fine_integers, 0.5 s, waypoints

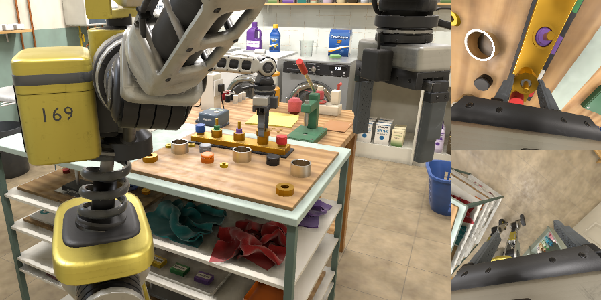R 342 -317 314, 0 0 -100, 0 -100 0, 110. L 508 449 83, 0 0 -100, 60 80 0, 46. Base. Camera -26 -730 482, 31 89 -34, 95 -33 0
34167,-31652,31420,31410,-7,9,11000,50819,44851,8300,-9993,-29774,73,4575,0,0,0

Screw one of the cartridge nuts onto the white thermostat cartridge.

34155,-31664,31422,31415,-6,6,11000,50840,44825,6954,-9991,-29781,58,3557,-25,7,-2
